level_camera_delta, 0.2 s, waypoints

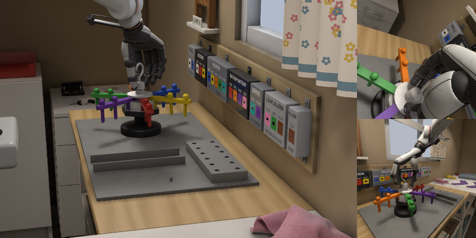R -129 409 1818, 1 100 0, 30 0 95, 40, tips 21 36 176, 30 97 178, 6 97 178, -17 98 173, -39 101 155. Base. Camera 583, 0 28 96, 100 0 0

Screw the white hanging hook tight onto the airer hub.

R501501497499462502499t500499500i500500500m500500500r500500500l501499500
